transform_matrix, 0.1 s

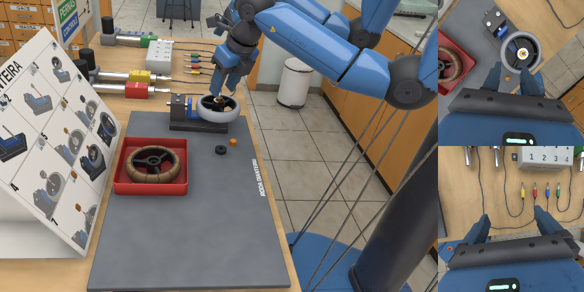R 474 -431 162, 40 -22 -89, 10 -96 28, 94. L 501 -108 157, 17 -29 -94, -83 -56 2, 42. Camera 617 652 532, -13 -80 -59, -99 9 10
right matrix: 0.912 0.099 0.398 0.474 0.198 -0.956 -0.216 -0.431 0.359 0.276 -0.892 0.162; gripper: 0.094
left matrix: 0.530 -0.830 0.172 0.501 -0.778 -0.557 -0.289 -0.108 0.336 0.020 -0.942 0.157; gripper: 0.042

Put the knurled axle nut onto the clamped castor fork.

right matrix: 0.912 0.099 0.398 0.474 0.198 -0.956 -0.217 -0.430 0.359 0.276 -0.891 0.162
left matrix: 0.592 -0.798 0.110 0.501 -0.778 -0.602 -0.180 -0.061 0.210 0.020 -0.977 0.139
